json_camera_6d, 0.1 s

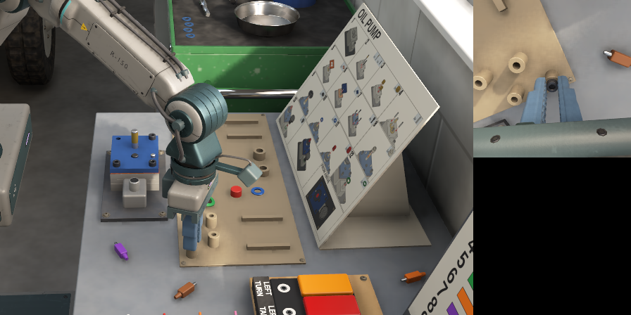R -69 126 1166, -6 84 53, -25 51 -83, 12. Base. Camera 766, 5 -84 -53
{"arm": {"position": [-0.069, 0.126, 1.166], "rotation": [0.967, 0.180, -0.182, -0.249, 0.507, -0.825], "gripper": 0.012}, "base": [0.000, 0.000, 0.000]}

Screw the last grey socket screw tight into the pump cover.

{"arm": {"position": [-0.069, 0.122, 1.164], "rotation": [0.967, 0.180, -0.182, -0.250, 0.507, -0.825], "gripper": 0.000}, "base": [0.000, 0.000, 0.000]}
